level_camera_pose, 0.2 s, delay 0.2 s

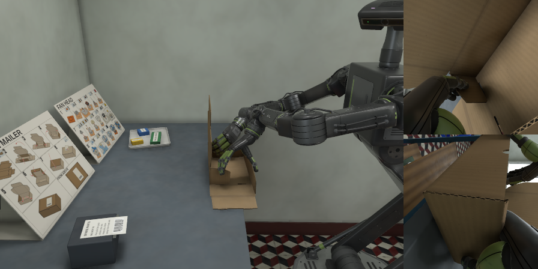R 58 572 1268, -76 65 2, -4 -1 -100, 3, tips 14 38 122, 22 55 124, 4 57 124, -13 58 121, -28 58 109. L 128 549 1034, 6 90 -44, 100 -4 6, 96, tips 15 17 120, 24 -114 120, 0 -114 122, -13 -109 120, -28 -106 101. Base. Camera 605, -1 36 93, 100 2 0
R515643567424565502496499400003t500500500i500500500m500500500r500500500l500500500 L532637509506590456600496506096t500500500i500500500m500500500r500500500l500500500 B500500500

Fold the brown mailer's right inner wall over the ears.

R515648567424565502497499400009t500496500i500504500m500504500r500504500l500504500 L532638509507590456600495506096t500501499i496504501m504502501r500496498l500495497
